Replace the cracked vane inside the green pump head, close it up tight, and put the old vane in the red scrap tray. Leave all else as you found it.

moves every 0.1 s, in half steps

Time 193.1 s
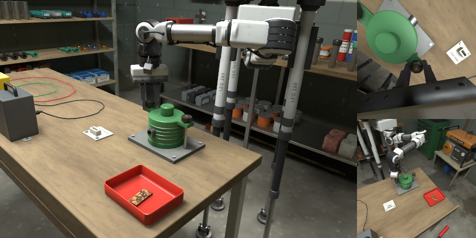C524 R481589471501600500402501482031e566527448

R499500497501618503500
R501500498501618503500
R501500498501618503500
R501500498501618503500
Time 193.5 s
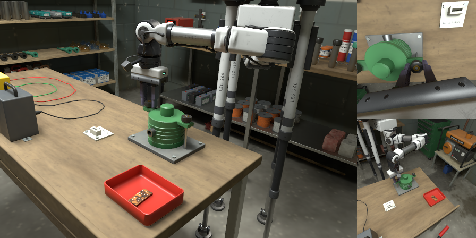C524 R480589471501600500420501561031e566532447

R501500498502618501500
R502500496502616501500e501528494
R502500496502616501500
R502500496502618501500
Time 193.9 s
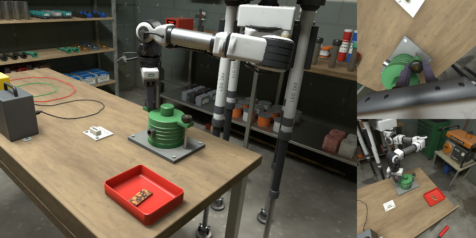C524 R480589472501600500491501600031e566537446

R502500496502618501500
R502500496502618501500
R502500495500616500500
R502500495500616500500
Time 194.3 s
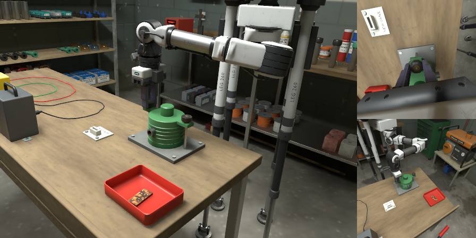C524 R480589472500600500568500573031e565541445

R501500494500618500500e502524496
R501500494500618500500
R501500494500616500500e502492501
R501500494500616500500
